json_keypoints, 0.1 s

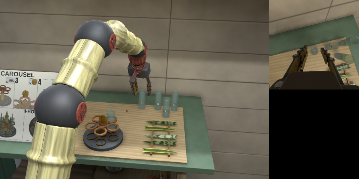R 704 -466 971, 31 -21 -93, -57 -82 0, 53. Camera -454 -66 1665, 83 -26 -49, -29 -96 1
{"arm": {"points": [666.6, -440.1, 1082.7, 724.5, -435.7, 971.6, 682.9, -495.6, 971.4]}}

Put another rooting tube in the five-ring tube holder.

{"arm": {"points": [666.9, -440.9, 1082.4, 713.5, -453.0, 971.2, 694.7, -480.0, 971.2]}}
